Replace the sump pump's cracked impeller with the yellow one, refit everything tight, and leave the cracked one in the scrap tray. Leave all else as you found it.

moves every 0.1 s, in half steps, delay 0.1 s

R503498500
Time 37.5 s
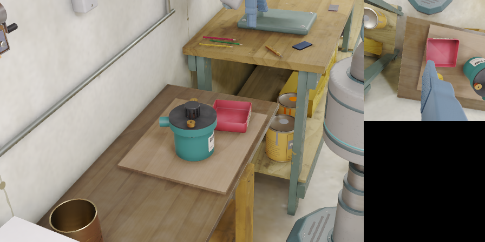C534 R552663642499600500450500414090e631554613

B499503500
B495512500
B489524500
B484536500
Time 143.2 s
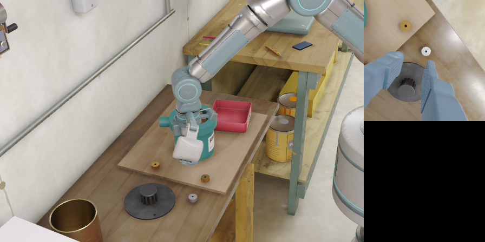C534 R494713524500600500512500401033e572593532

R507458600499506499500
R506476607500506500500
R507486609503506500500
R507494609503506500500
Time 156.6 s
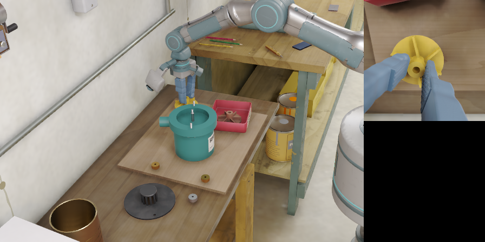C534 R488731637499600500435500424024e563629590

R507384468499470499500
R509392454499470499500
R510402439500468500500
R513420417500468500500
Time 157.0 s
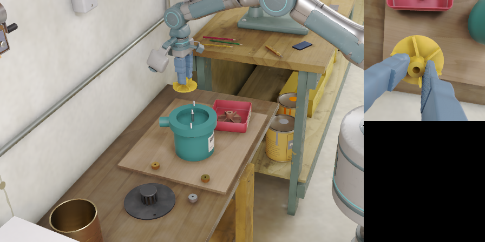C534 R489708631499600500452500412024e568614585

R515438403499468499500
R517462391499470499500
R517482386499472499500
R517494383499474499500
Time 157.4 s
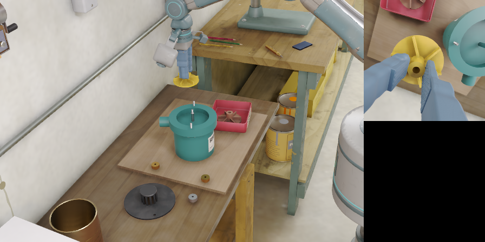C534 R492695613499600500474500404024e574599573

R518500384499476499500
R517506391500476500500
R516512401500476500500
R512518430499482499500
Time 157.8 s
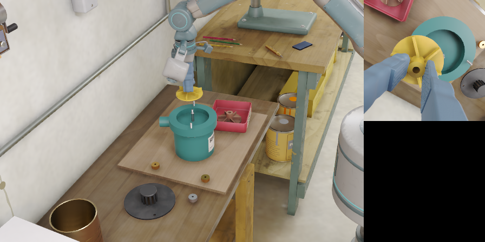C534 R495695586500600501494501400024e578590559

R508520461497488500500
R505514486497494500500
hold
hold
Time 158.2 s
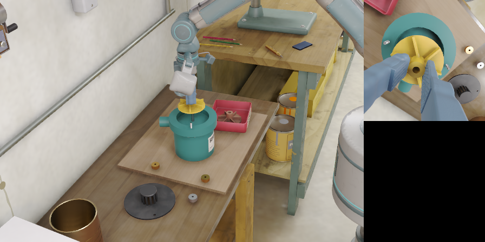C534 R496699578500600500502500400024e578590557

hold
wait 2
R503496503
hold
hold
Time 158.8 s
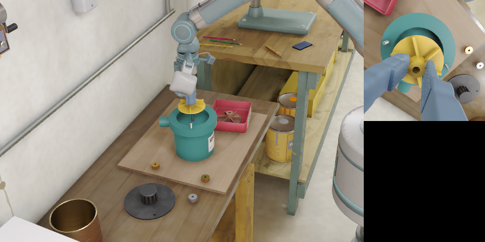C534 R496699578500600500502500400024e578590557

hold
R503506503
R503514503
R503516500
R503510500
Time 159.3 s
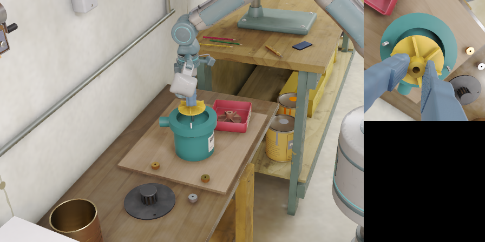C534 R496701579500600500502500400024e577590558

R503508500
R503508500
hold
hold
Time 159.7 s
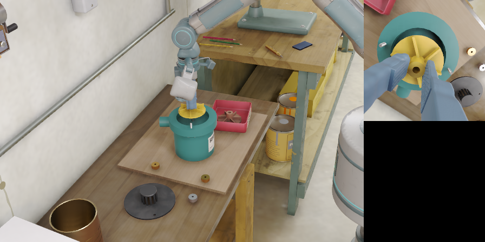C534 R496704579500600500502500400024e576591558

hold
R503506503
R503514503
R503522500
R503522500
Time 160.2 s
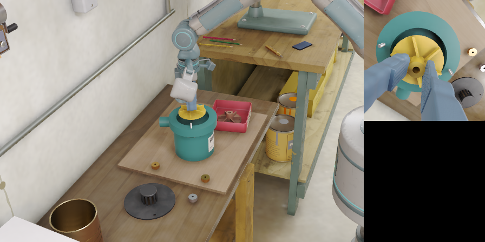C534 R496706579500600500502500400024e575592558

R503528500
R500530500
R501528501
R503528500
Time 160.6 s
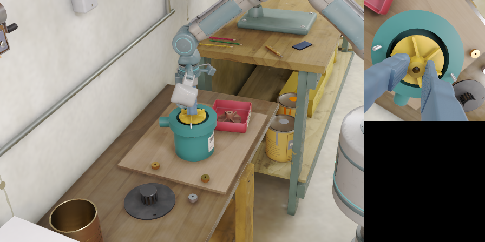C534 R496710579500600500502500400024e573594558

R503526500
R500524500
R500520500
R500524500
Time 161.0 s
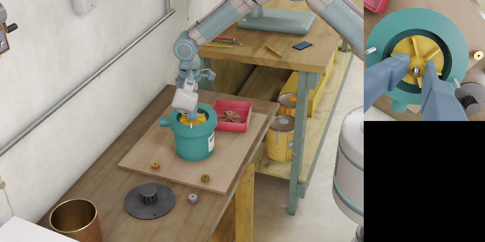C534 R496714579500600500502500400024e572596559

R500526500
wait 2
R501530499
R501534499
R501538499
R501542499
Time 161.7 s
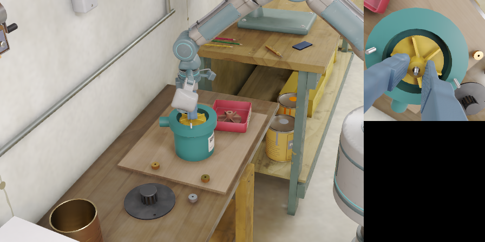C534 R496714579500600500502500400024e572596559

hold
R501542499500498500500
hold
hold
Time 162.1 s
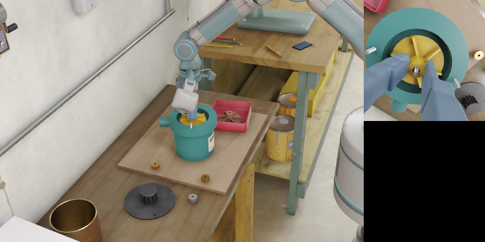C534 R496714579499600500502500400024e572596559

R501546499
R501548499
R501550499
hold
hold
R501554499
R501556499
R501558499
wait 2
R501550499
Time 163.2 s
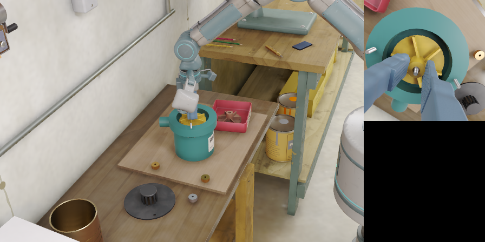C534 R496714579499600501502501400024e571596559

R501542499
R503536500
R503528500
R501520499
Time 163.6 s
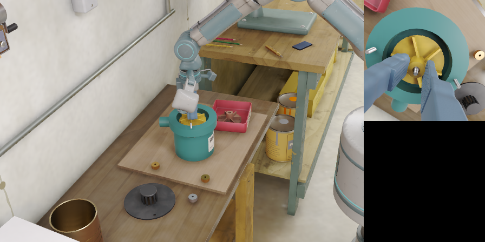C534 R496714579499600501502501400024e572596559

R501514499
R501506499
R501500499499498499510
R503498500
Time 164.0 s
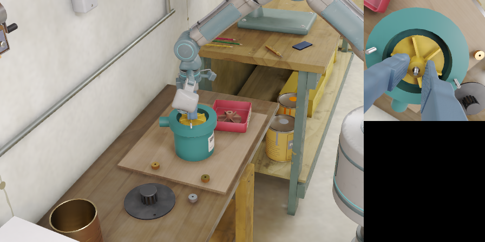C534 R496714579499600501502501400025e573595558

hold
R503496500499500499500
R503494500
R503482497
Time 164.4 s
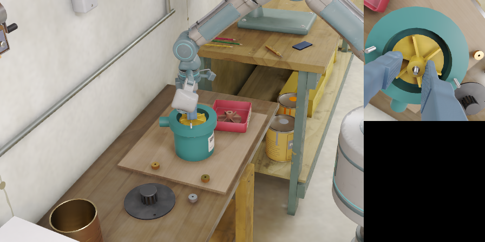C534 R496714579500600500502500400034e572595559

R504466493
R503450476
R502444456500498500500
R500458425500496500500
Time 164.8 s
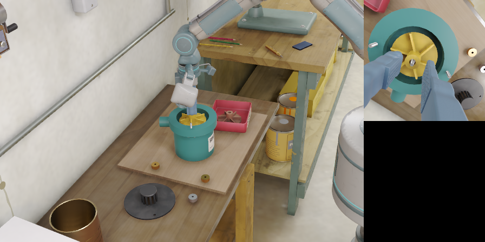C534 R496705574500600500503500400034e576591555

R499478402500496500500
R499492391
R500496390500498500500
R500500390500496500500
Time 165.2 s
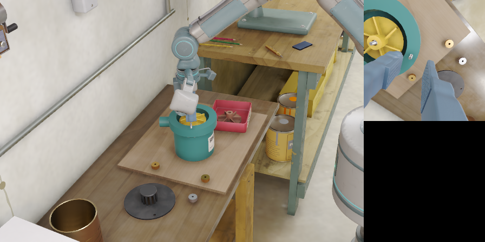C534 R495702552500600501505501400034e577588545

R499506391
R497522395499496501500
R498538401497496500500
R500560414497494500500
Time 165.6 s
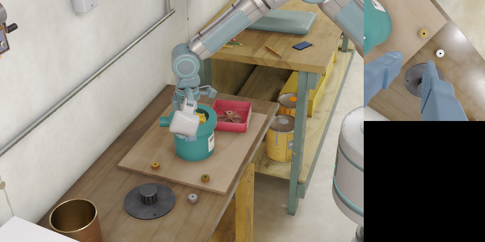C534 R494705533500600501507501400034e576589537

R500576428
R503592446500496500500
R502598462499496501500
R502598477499496501500
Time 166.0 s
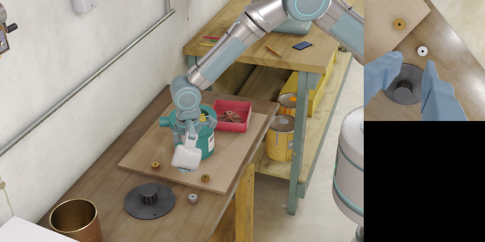C534 R494725518500600501511501401034e567600528

R502590491
R503568497499498501500
R503544500
R503518500
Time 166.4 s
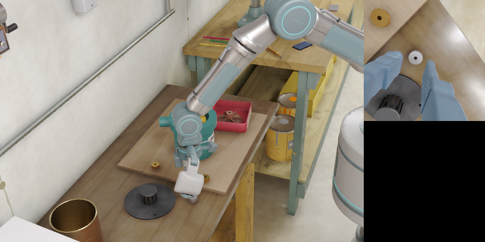C534 R494741516500600500512500401034e561608527

R503504500
hold
hold
R501512501
R500528503
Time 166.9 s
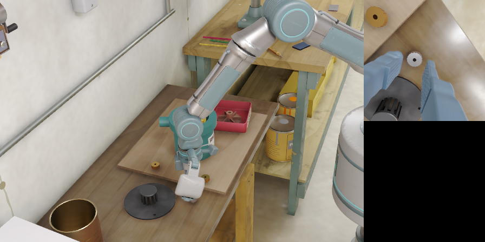C534 R494742516500600500512500401034e560609526

R502540504
R503536503
R503528503
R502518504500500500466
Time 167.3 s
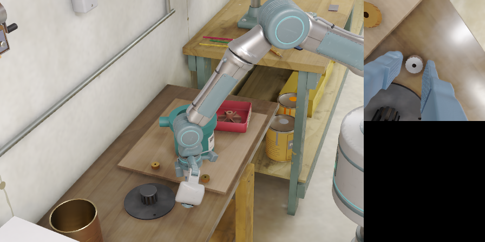C534 R494749517500600500512500401034e557613526

R500508506
hold
hold
R503496503
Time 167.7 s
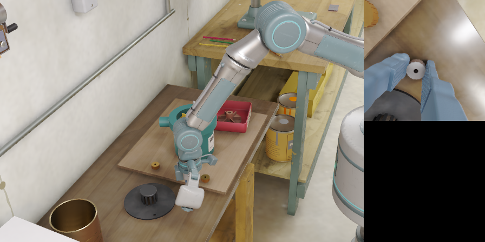C534 R493752517500600500512500401024e556616526

hold
hold
hold
R503486500
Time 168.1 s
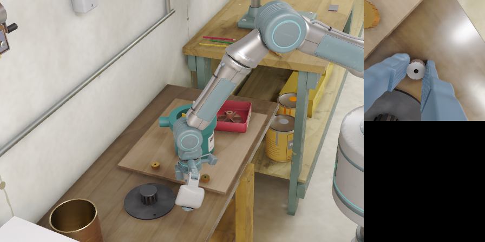C534 R494752518500600500512500401024e556616527

R503472500500498500500
R503452500500488500500
R501436501500476500500
R502416504500458500500
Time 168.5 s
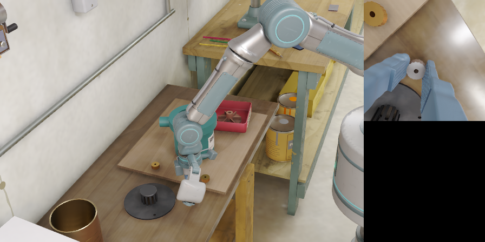C534 R493745517500600500518500402024e558612527

R503402511500440500500
R505392521500426500500
R504390531499418499500
R505394545500410497500
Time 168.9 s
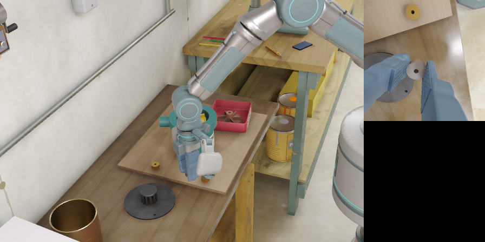C534 R494723521499600500565500424024e568598530

R504402558501404499500
R507412573500402500500
R509422586500402500500
R509438597501404499500
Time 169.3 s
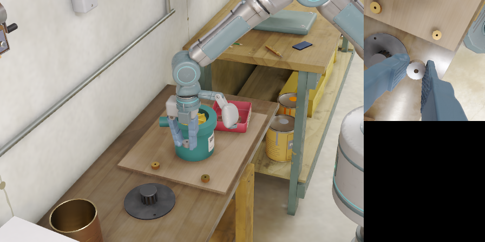C534 R495704536499600499599501484024e576589538

R510450603501408499500
R508464607500412500500
R509472610500416500500
R509482613501420501500
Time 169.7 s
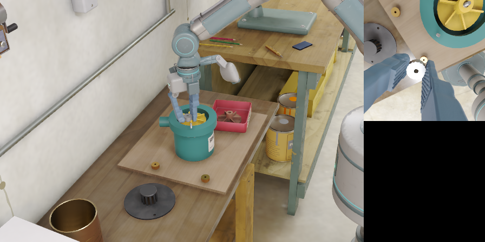C534 R496696558500600499589501546024e580586548

R510488611501426501500
R510494603501436501500
R507496587503446500500
R506498562503460500500
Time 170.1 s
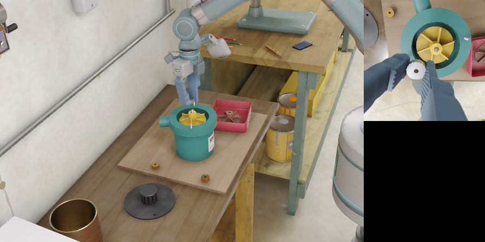C534 R497695577500600499561501579024e580587555

R505498539500474500500
R505496518500488500500
R503496506
hold
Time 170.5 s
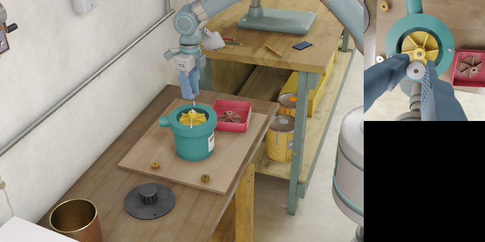C534 R498695584500600500548500588024e580588559

hold
R503512500
R503526500
R503540500
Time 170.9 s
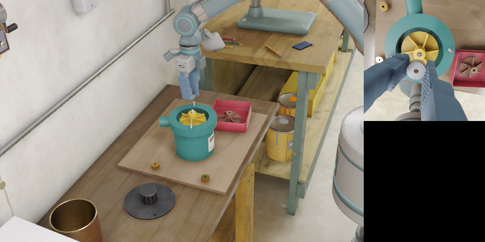C534 R498698584500600500548500588024e579589560

R503542500
R503536500
R501522501
R503512500
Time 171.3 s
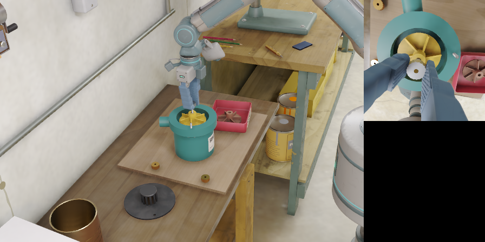C534 R498705584500600500548500588024e577591560

R503510500
R503508500
R503508500
R503506500
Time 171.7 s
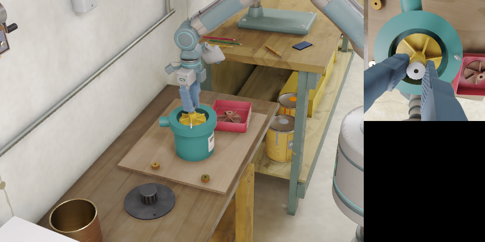C534 R498708584500600500548500588024e576593561

hold
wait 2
R503502500
R503508500500504500500
R504508498500530500500
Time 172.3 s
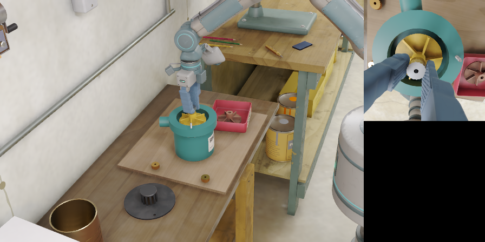C534 R498709584500600500548500588024e575593561

R507504495500560500500
R508504491500590500500
R508504488501610501500
R506504487501622501500
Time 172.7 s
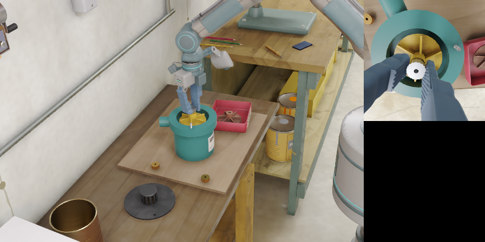C534 R499709583500600500583500555024e576592560

R502504486500624500500
R499504486500624500500
R496504486500624500500
R495504488500624500500
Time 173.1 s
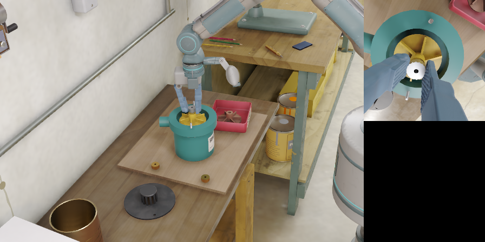C534 R499709581500600500598500481024e575592559

R492504490501622501500
R491504492501622501500
R488504495501624501500
R487504496501624501500
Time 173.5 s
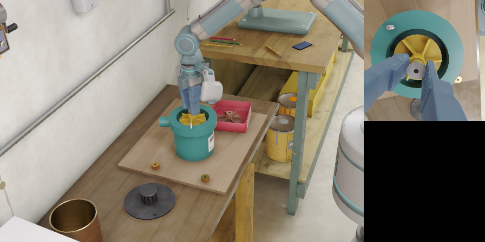C534 R497709579501600500538499407023e574593558

R487504499501624501500
R489504503503624500500
R489504506503624500500
R492504509503622500500
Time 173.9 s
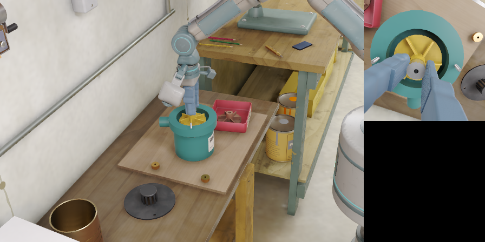C534 R495709579500600499452499412023e573595559

R493504510503622500500
R496504513504624498500
R499504513504624498500
R502504513501624499500
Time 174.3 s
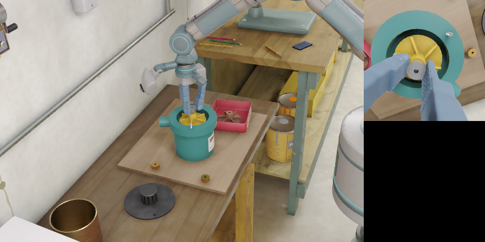C534 R493710581499600499402499481023e572596560

R505504512501624499500
R508504512501624499500
R510504509501624499500
R512504508501624499500
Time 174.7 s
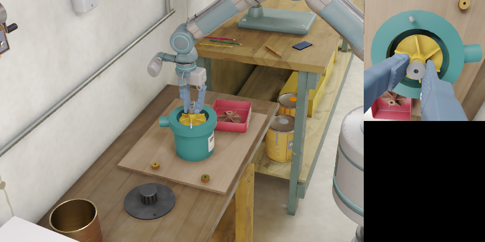C534 R494710584499600500417499555023e573595561

R513504506501620499500
R513504504501604499500
R510504501500582497500
R508504500500548497500
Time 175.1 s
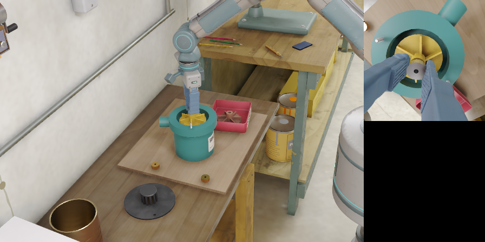C534 R496710585499600500492500600023e574594561

hold
hold
hold
R503502503501500499510
R502500504501500499507
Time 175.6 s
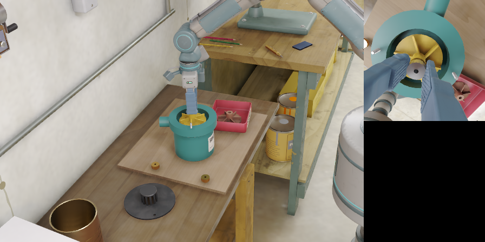C534 R496710585499600500505500600023e574594561

R502500507
R502500504501496499500
R499496501500472500500
R496496499500442500500
